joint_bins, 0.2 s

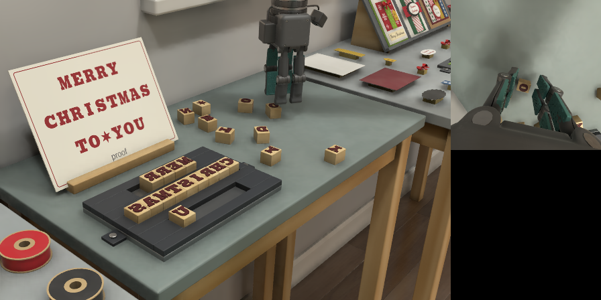R joints 114 25 62 95 -69 -72 -21, 772 -26 812, -1 0 -100, -99 14 1, 39. Torso joints 453. Camera -105 499 1195, 81 -38 -45, -41 -91 2

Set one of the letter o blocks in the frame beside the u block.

124 128 128 129 124 130 130 89 128
